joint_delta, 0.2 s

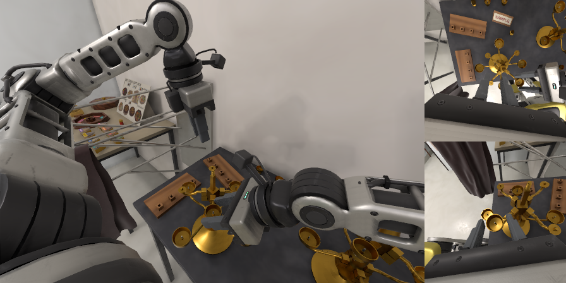R joints 98 4 -104 108 94 -27 0, 269 200 238, -16 71 -68, 97 22 0, 47. L joints 121 79 -89 126 109 -102 30, 333 299 369, 19 -7 -98, -34 -94 0, 24. Torso joints 465. Base. Head 42 33. Camera 106 60 558, 62 56 -54, 67 -74 0

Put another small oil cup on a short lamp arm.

R516524513524510490505500 L500499500501501500502500 B500500500
